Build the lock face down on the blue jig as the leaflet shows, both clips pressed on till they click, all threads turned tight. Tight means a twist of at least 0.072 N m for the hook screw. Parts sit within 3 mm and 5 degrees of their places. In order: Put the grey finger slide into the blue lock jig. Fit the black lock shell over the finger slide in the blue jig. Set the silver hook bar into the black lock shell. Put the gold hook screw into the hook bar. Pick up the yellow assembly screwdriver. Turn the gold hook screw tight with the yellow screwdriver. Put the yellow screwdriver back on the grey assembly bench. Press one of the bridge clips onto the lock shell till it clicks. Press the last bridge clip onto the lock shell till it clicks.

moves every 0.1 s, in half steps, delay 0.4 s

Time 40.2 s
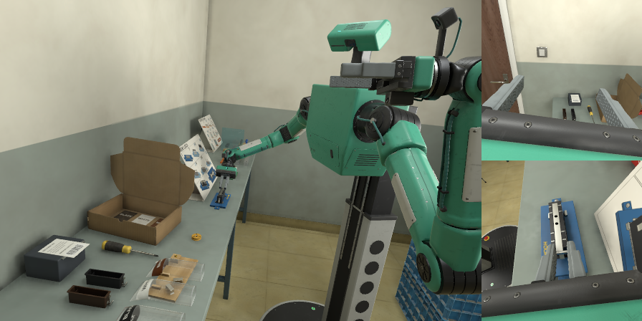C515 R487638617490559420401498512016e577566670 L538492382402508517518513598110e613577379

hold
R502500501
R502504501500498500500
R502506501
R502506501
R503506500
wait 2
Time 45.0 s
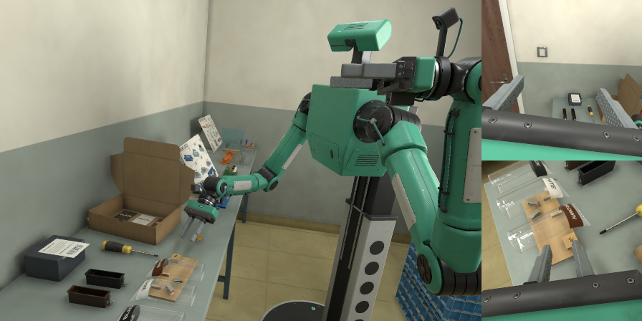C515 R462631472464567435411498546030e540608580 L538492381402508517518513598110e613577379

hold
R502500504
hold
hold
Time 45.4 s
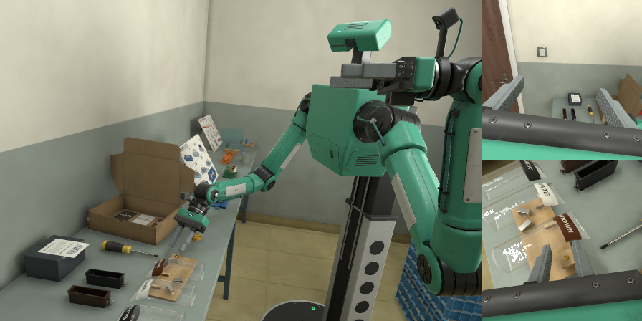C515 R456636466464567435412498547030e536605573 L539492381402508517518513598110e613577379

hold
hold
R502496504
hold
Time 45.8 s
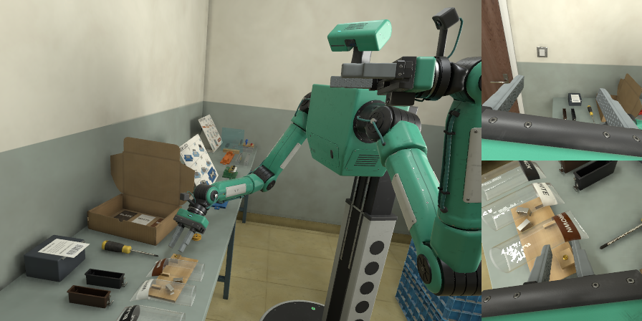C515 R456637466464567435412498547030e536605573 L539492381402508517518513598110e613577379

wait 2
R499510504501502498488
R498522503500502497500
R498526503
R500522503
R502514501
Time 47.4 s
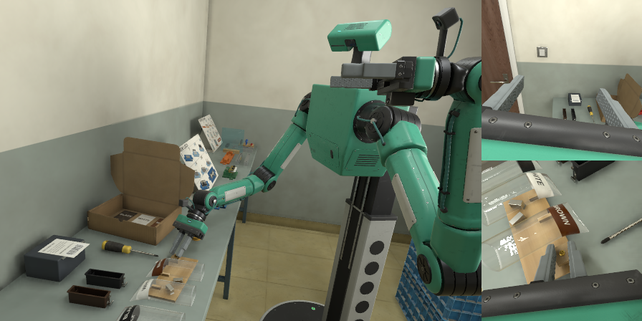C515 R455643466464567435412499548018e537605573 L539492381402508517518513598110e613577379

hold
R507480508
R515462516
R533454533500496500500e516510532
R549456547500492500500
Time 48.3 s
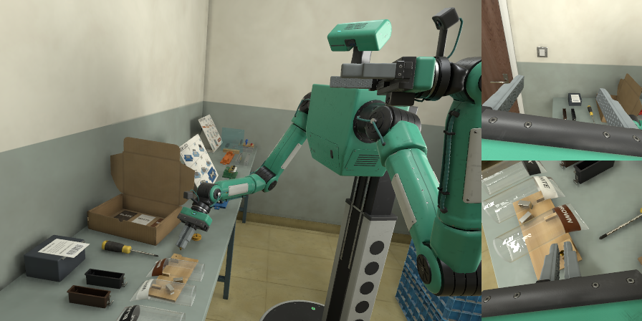C515 R460635471465567435411499546008e538607577 L538492381402508517518513598110e613577379

R566468585498480499500
R560474593498478499500
R550482600500476500500e518474606
R542488604500476500500
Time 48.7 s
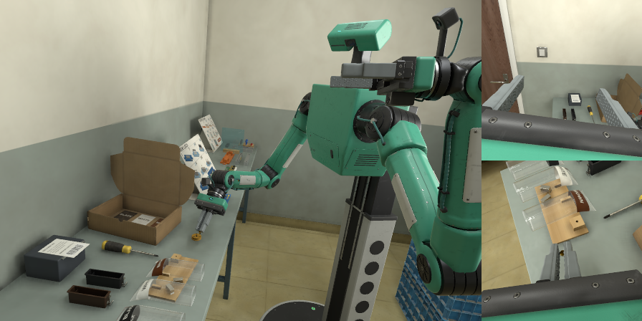C515 R475627485472567432407499537008e544609594 L539492381402508517518513598110e613577379

R535494607500476497500
R530498610498476499500
R527500613498476499500
R526500612500476500500
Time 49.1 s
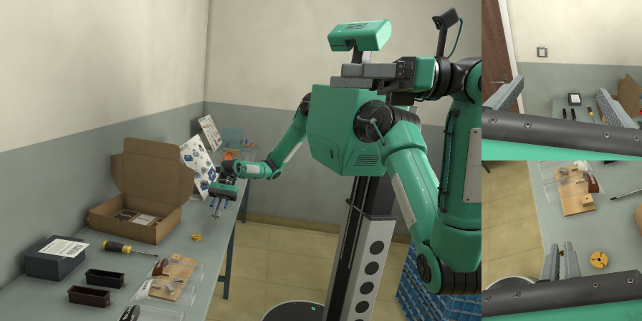C515 R488622508484567428402499520008e550603622 L539492381402508517518513598110e613577379

R526500612500474500500
R527500610500474500500e526440575
R526498612498476499500e529440567
R523500612498478499500e527438560
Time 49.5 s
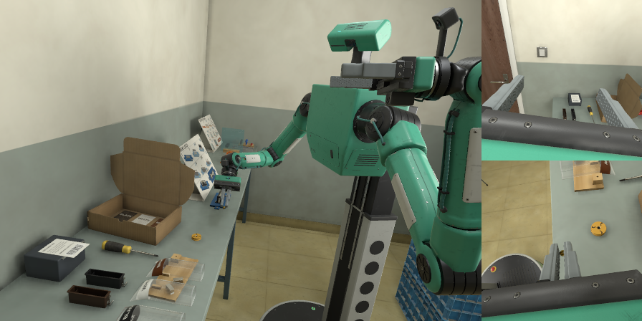C515 R493622528496567426400499505008e553594639 L539492381402508517518513598110e613577379

R513502612501478498500e521442551
R503504612501478498500
R490508610500480500500
R476510608500482500500
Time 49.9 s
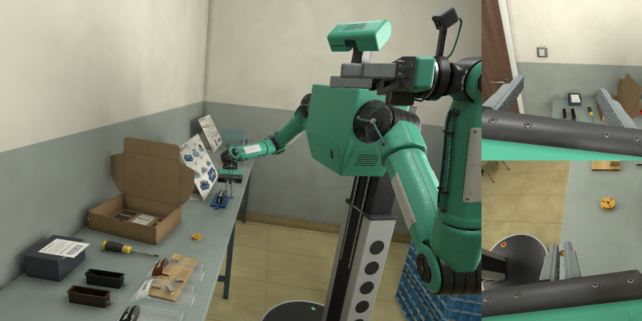C515 R499621552509567426401499487008e559581656 L539492382402508517518513598110e613577379

R467512603500482500500
R459514597500484500500
R462518584501488498500
R467522570503492500500
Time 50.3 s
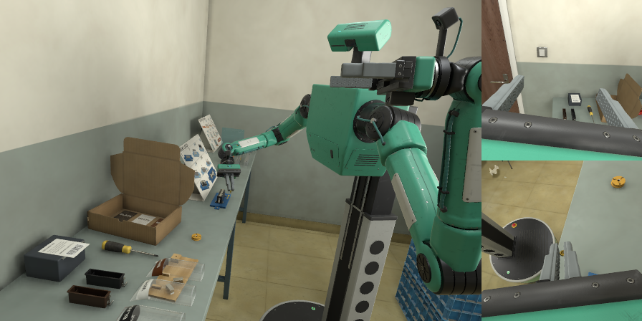C515 R498623575521567429404499472008e562569666 L539492382402508517518513598110e613577379

R478528549502494501500
R488530529
R496520512
R499508504
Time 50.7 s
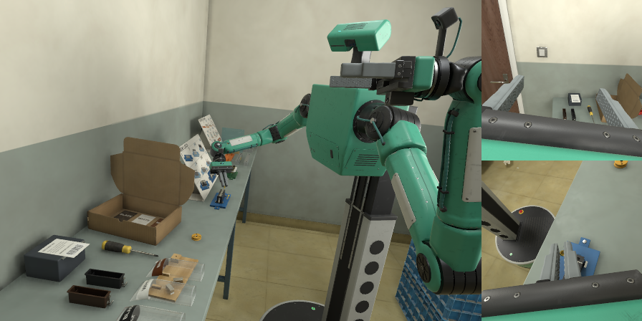C515 R490626595528566431408500462008e559567666 L538492382402508517518513598110e613577379

R502502501
hold
hold
hold
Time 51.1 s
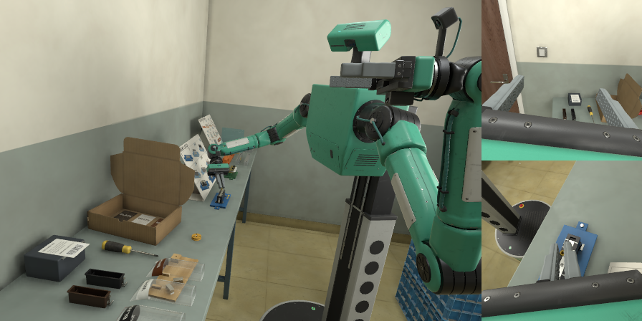C515 R487631601529567432408500460008e557569664 L538492382402508517518513598110e613577379

hold
hold
R501500498
hold
hold
R503498500
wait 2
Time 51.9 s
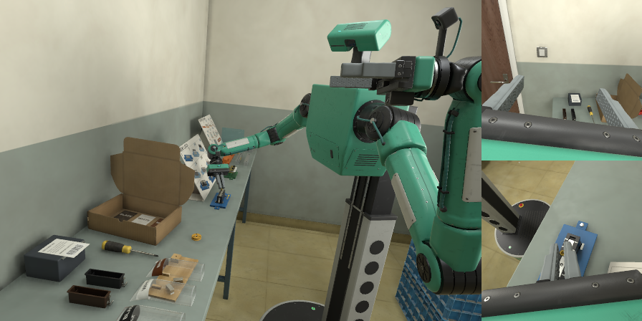C515 R487632600529567432408500460008e557569664 L539492382402508517518513598110e613577379

R501508498
R501518498
R501516498500500503500
R501506498
hold
R502500501
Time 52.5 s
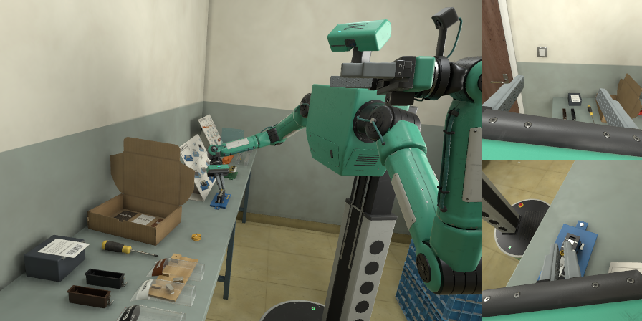C515 R487633600529567432408500460008e557570664 L539492382402508517518513598110e613577379

hold
hold
R501498498500500497500
R500500500
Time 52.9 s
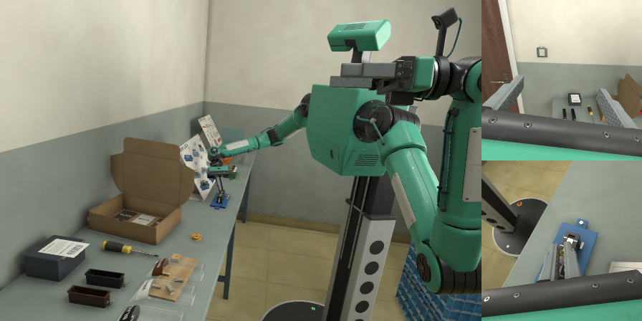C515 R487635600528567432408499460008e557571663 L539492382402508517518513598110e613577379

R502506501
R502510501
R503508500
R502504501
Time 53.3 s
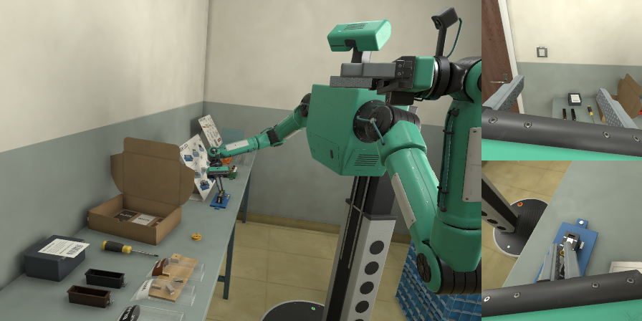C515 R487635600529567432408500460008e557571663 L539492382402508517518513598110e613577379

hold
hold
R503500500500500500511
hold
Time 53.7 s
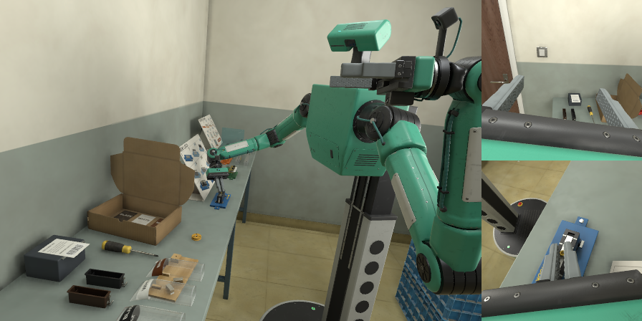C515 R487637600529567432408500460008e556572662 L538492382402508517518513598110e613577379

hold
hold
hold
hold
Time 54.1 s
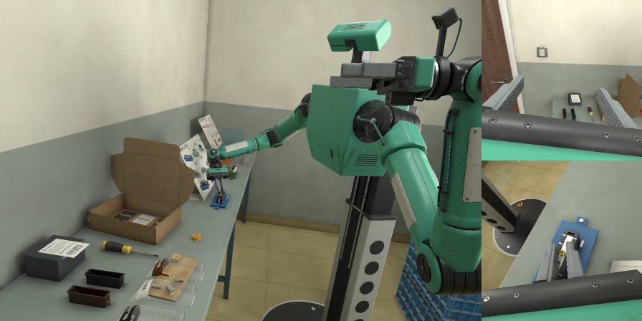C515 R487637600529567432408500460019e556572662 L539492382402508517518513598110e613577379

R502482501
R502462501
R502440501
R502424501
R502420501
R500424500
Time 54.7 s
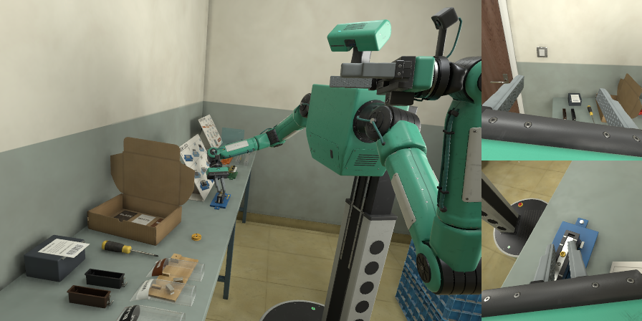C515 R487635600529567432408500460019e556572662 L538492382402508517518513598110e613577379

R500440500
R502458501
R503478500
R503492500
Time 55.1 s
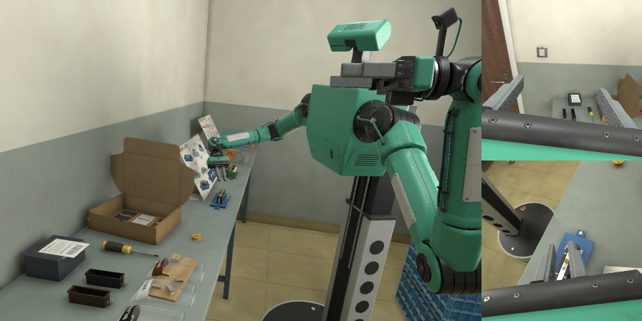C515 R487619600529567432408500460019e557564667 L539492382402508517518513598110e613577379

hold
hold
B501497496
B503487484
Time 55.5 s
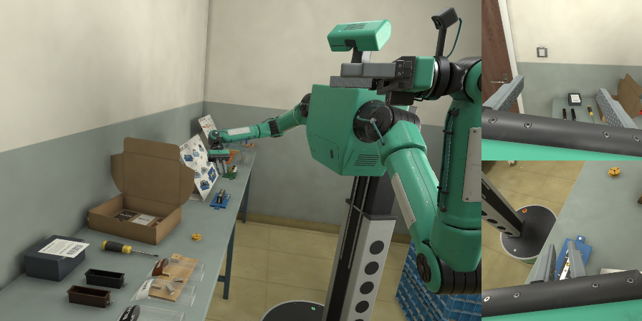C515 R487612600529567432408500460019e557559669 L538492382402508517518513598110e613577379

B506473467
B509461451
B510452440
B510448435
B510447434
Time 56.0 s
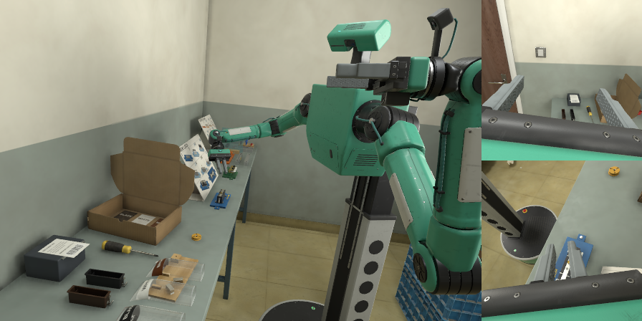C515 R488611603528567431407500462019e559559672 L535492383402507519520512597110e609577381

B510452440
B509461450
B506474465
B503487482
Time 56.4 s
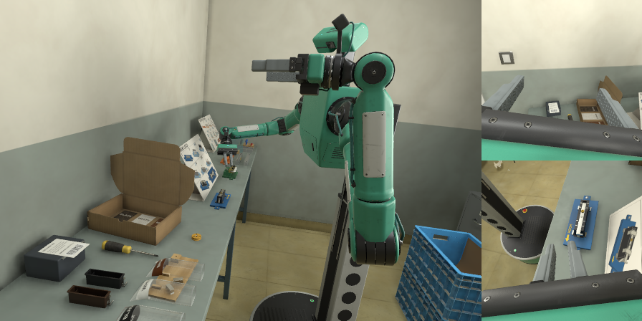C515 R495612644516567427402500478019e577559698 L504492420407508535536513592110e578577402

hold
hold
hold
hold
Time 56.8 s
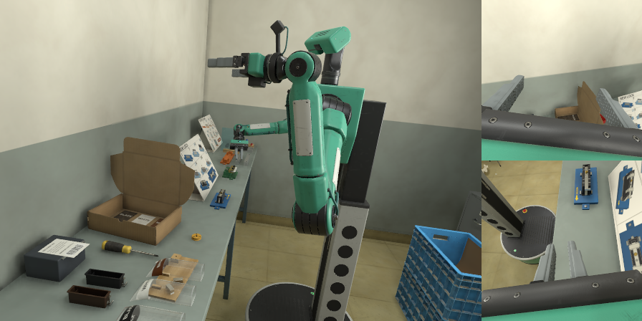C515 R508612677505566425400500493019e597559718 L484491454413508548549513586110e553577425

hold
hold
hold
hold
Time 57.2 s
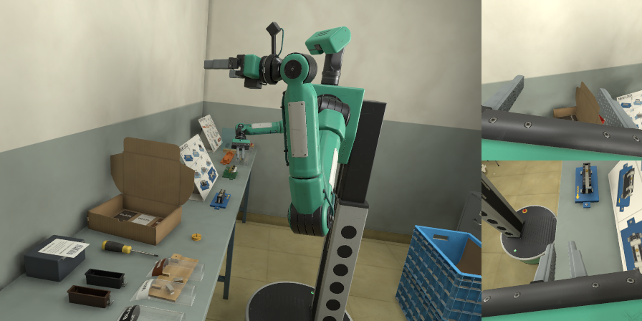C515 R509611676504567426400500494019e598559719 L483492453413508549550512586110e552577427

hold
L492516504504504498460
L477536510506506495460
L466552515510510490462
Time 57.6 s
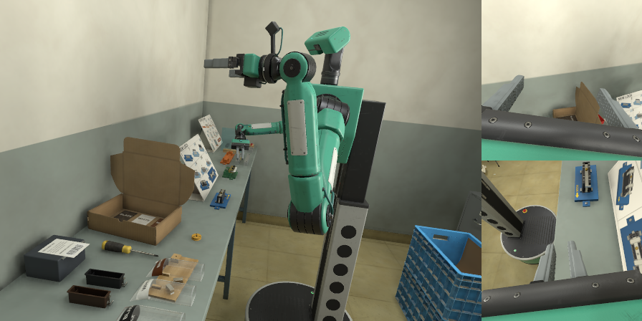C515 R508612678505567426400500494019e598559719 L483492455413508549550513586110e552577427

L461562515512514487500
L454576518516518482500
L448584519520520477500
L446590522520522473500
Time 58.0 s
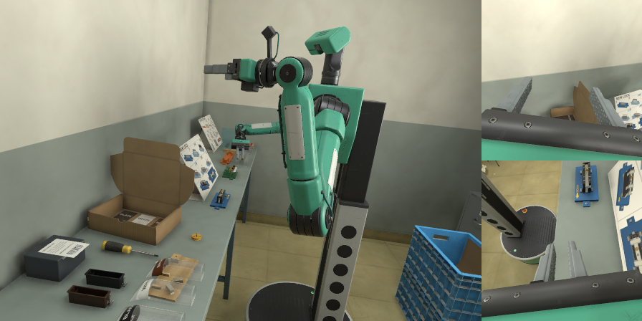C515 R509612677505567426400500494019e598559719 L481496455415508551552510585076e552580429

L446590522520522470500
L446590522518520466500e489510514
L446590522515520464500
L446592522512518461500
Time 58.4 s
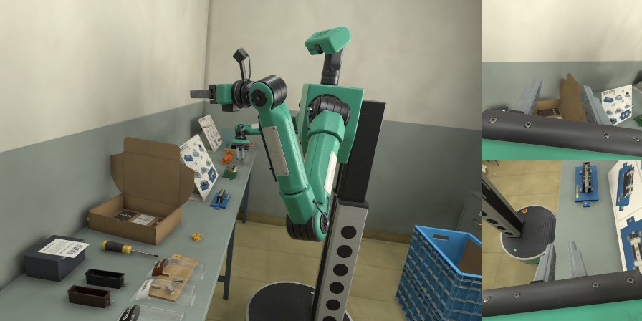C515 R508612677505567426400500494019e598559719 L471511459423512563562492578060e554587435

L446594519507516460500
L448592516503512460500
L448594516497510458500e466474489
L448594516491506458500e456470492
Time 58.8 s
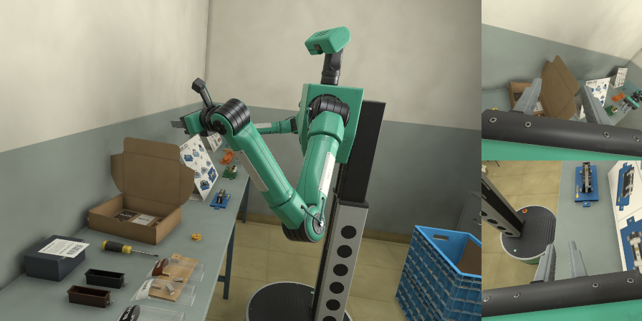C515 R508612677505567426400500494019e598559719 L458531464438519576569466564060e552589438

L445594516486504459500e452468494
L445594513479500462500e450468497
L443594512474496465500e446470505
L444594511469492471500e446474512
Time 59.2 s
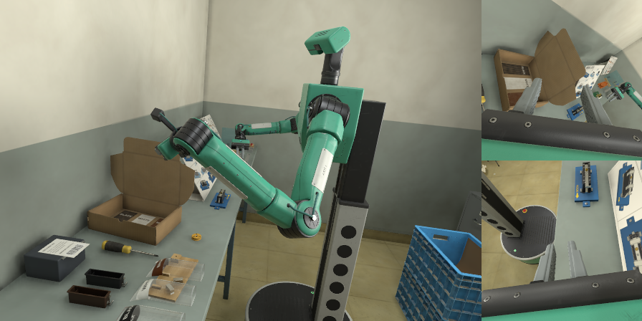C515 R508612677505567426400500494019e598559719 L446552469455533583561444556060e547585436

L443594509465490476500e446478519
L443594509462488481500e444484525
L441592508459486484500
L440590507458484489500
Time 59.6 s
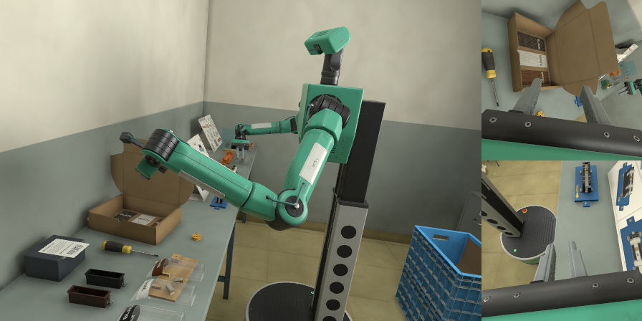C515 R508612677505567426400500494019e598559719 L434573472469555577544436563060e536579435

L438590506458484496500
L438590506459486501500
L437588507459486504500
L438584509462486507500
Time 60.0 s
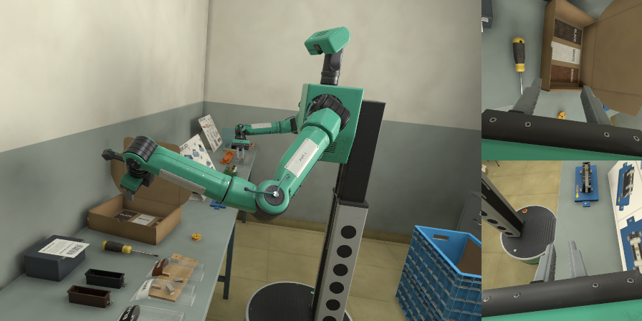C515 R508612677505567426400500494019e598559719 L419597474475580554527453584060e522574442

L440582510467488507500e455508569
L447574507471492508500
L458564506477494508500
L472552504485496506500
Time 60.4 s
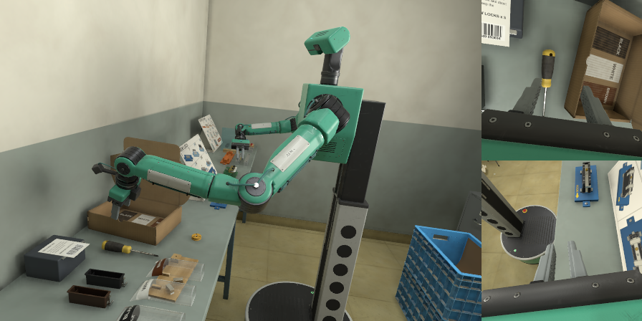C515 R508612677505567426400500494019e598559719 L407615476472592529519476595060e514574449

L485542504
L493524502498498503500
L499510502
hold
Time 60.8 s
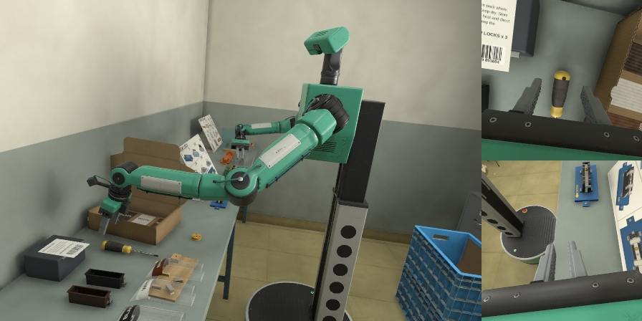C515 R508612677505567426400500494019e598559719 L396632477468594507513497599060e506575462

hold
hold
hold
hold
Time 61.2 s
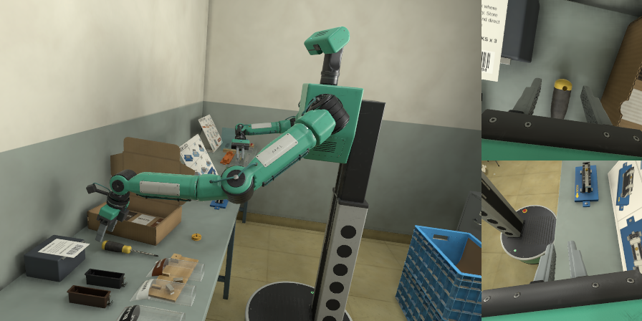C515 R508612677505567426400500494019e598559719 L394638478466594504512500599060e504575466

L504496498
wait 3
L513508502500502500485
L521520506
L518528503
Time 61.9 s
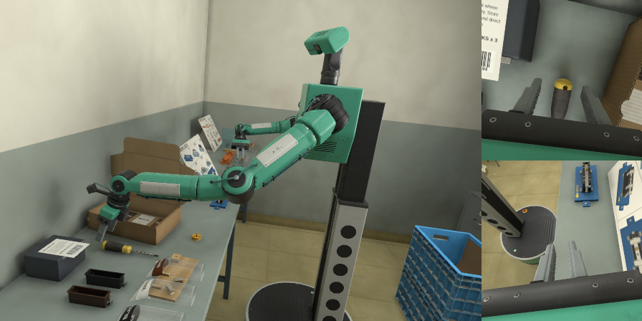C515 R508612677505567426400500494019e598559719 L394638478466594504512500599060e505576465

L507532500
L503534500
L500530500
L501520498
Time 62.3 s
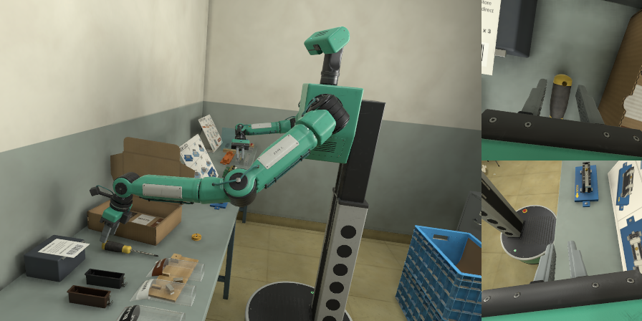C515 R508612677505567426400500494019e598559719 L397642478466594504513500599045e507578465

L503508500
L503502500
hold
hold
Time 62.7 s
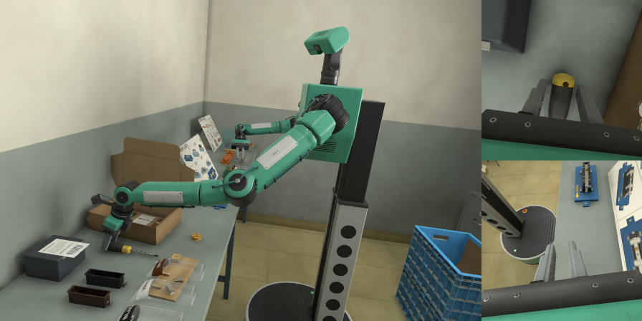C515 R508612677505567426400500494019e598559719 L396648479466594504513500599045e506579467

hold
L503498500501502498495
hold
L503498500502500501495
hold
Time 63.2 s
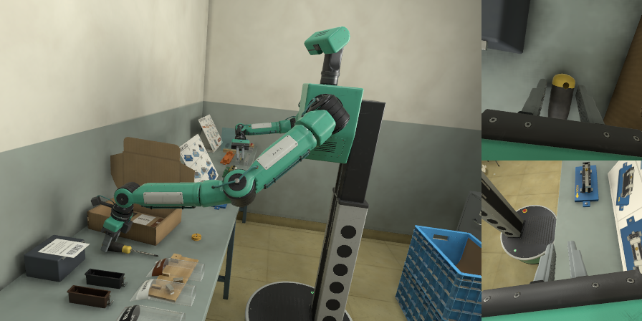C515 R508612677505567426400500494019e598559719 L397649479466594504513500599045e506579468

L502498497500500500495
hold
hold
hold
